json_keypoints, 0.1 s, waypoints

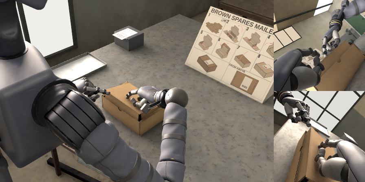R 438 -59 801, -1 35 -94, 18 92 35, 0, tips 33 78 94, 30 109 122, 5 40 64, -10 37 59, -22 38 55. L 363 90 794, 61 -50 -62, -40 49 -78, 0, tips 33 -78 94, 29 -111 121, 5 -40 64, -10 -38 58, -22 -38 54. Base. Camera -195 -682 1565, 56 56 -61, 72 -70 1
{"right": {"points": [438.6, -101.4, 913.6, 436.1, -68.3, 797.8, 439.6, -49.8, 804.7], "thumb": [32.8, 78.0, 94.4], "index": [29.7, 108.9, 121.5], "middle": [5.0, 40.4, 63.6], "ring": [-9.9, 37.4, 59.1], "little": [-22.0, 37.9, 54.8]}, "left": {"points": [289.9, 149.9, 868.3, 359.0, 95.4, 786.2, 367.0, 85.6, 801.8], "thumb": [33.1, -77.6, 94.1], "index": [28.5, -111.4, 120.7], "middle": [5.4, -40.1, 63.5], "ring": [-9.6, -38.2, 58.2], "little": [-21.7, -37.9, 54.5]}, "base": [0.0, 0.0, 0.000]}

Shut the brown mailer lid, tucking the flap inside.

{"right": {"points": [420.3, -100.0, 895.9, 426.8, -68.4, 779.9, 431.8, -50.3, 786.8], "thumb": [32.9, 78.4, 94.2], "index": [30.0, 107.4, 122.1], "middle": [5.0, 39.9, 63.7], "ring": [-10.1, 37.5, 59.5], "little": [-21.4, 37.1, 54.0]}, "left": {"points": [316.3, 219.3, 878.5, 383.1, 160.8, 797.2, 390.8, 151.2, 812.9], "index": [28.8, -110.5, 120.9], "middle": [5.5, -40.2, 63.4], "ring": [-9.7, -38.3, 58.0], "little": [-21.5, -38.0, 54.6]}, "base": [0.9, 0.0, 0.000]}
